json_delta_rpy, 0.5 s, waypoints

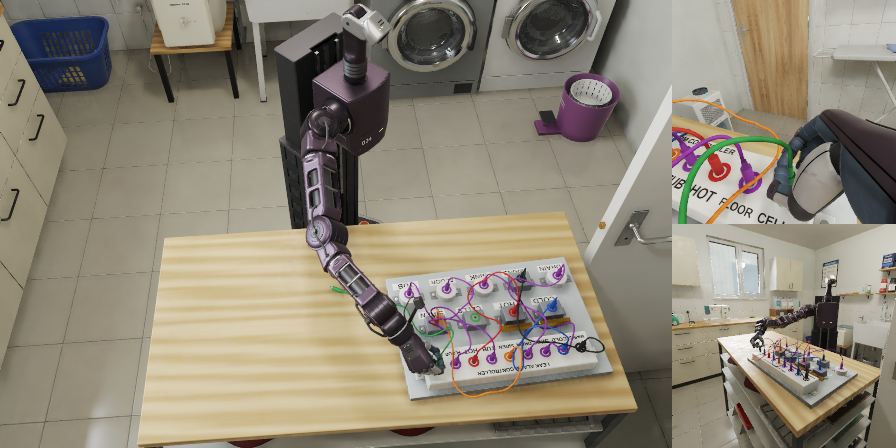R 703 -391 88, 43 55 -71, 80 -60 2, 0, tips 16 31 89, 17 41 90, 5 36 58, -8 33 52, -17 33 47. Base. Camera 983 -978 1427, -44 42 -79, 71 70 -3

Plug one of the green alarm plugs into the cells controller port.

{"arm": {"position": {"x": -4.3, "y": -1.4, "z": 0.0}, "rotation": {"roll": 0.3, "pitch": 0.1, "yaw": 0.0}, "grip": 0.12, "thumb": {"thumb_x": -1.3, "thumb_y": -8.3, "thumb_z": 1.3}, "index": {"index_x": -2.1, "index_y": 14.0, "index_z": 2.1}, "middle": {"middle_x": 0.0, "middle_y": 0.9, "middle_z": 3.7}, "ring": {"ring_x": 0.0, "ring_y": 0.6, "ring_z": 2.5}, "little": {"little_x": 0.0, "little_y": -0.2, "little_z": 1.5}}}
